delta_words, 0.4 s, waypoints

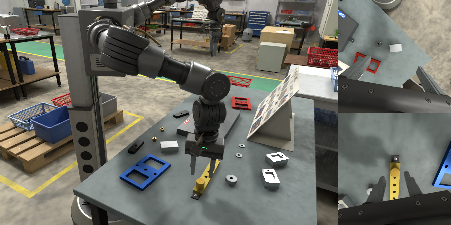R 117 493 599, 0 100 0, -97 0 22, 44. L 271 297 1471, 0 100 0, 0 0 100, 110. Base. Camera 1422, 1 44 90, 100 -3 0

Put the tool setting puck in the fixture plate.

R down 45 away 1 tipaway 0 L away 1 B500500500
